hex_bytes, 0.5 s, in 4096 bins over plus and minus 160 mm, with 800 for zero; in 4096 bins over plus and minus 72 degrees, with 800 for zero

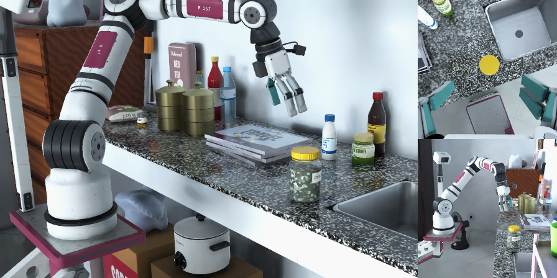R 181 283 1332, 28 96 6, 26 -1 -96, 120. Camera 517, -1 26 97, 100 4 0

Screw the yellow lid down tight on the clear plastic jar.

6797F065A801862800007
